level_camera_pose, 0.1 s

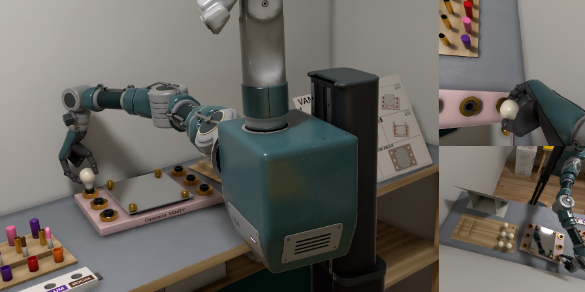R -420 582 1527, 44 90 -2, -90 44 4, 37, tips 15 20 124, 24 71 125, 6 72 126, -9 40 58, -21 39 53. Base. Camera 677, -2 32 95, 100 7 0
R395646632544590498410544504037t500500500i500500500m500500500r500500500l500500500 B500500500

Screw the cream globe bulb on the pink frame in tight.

R395646632537590476425544549022t501520495i498491498m500489497r499501499l500501499
